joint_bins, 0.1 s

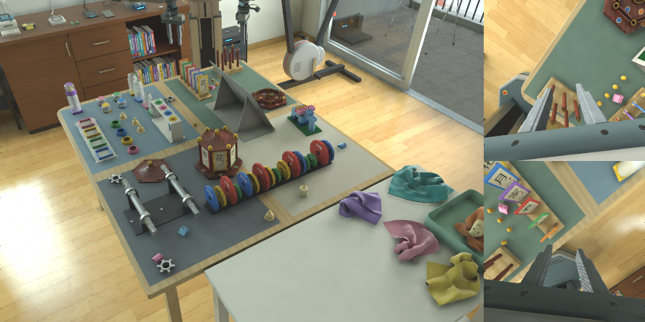R joints 86 50 -88 116 -93 90 95, 540 -256 1017, 0 -1 -100, -49 -87 0, 48. L joints 89 35 -92 107 89 -88 -43, 579 147 1012, -1 0 -100, 91 -42 -1, 48. Torso joints 782. Base. Camera 2886 -342 2024, -75 16 -64, 20 98 0

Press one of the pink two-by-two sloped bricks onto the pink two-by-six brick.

128 128 128 128 128 128 128 95 128 128 128 128 128 128 128 96 128 132 109 130
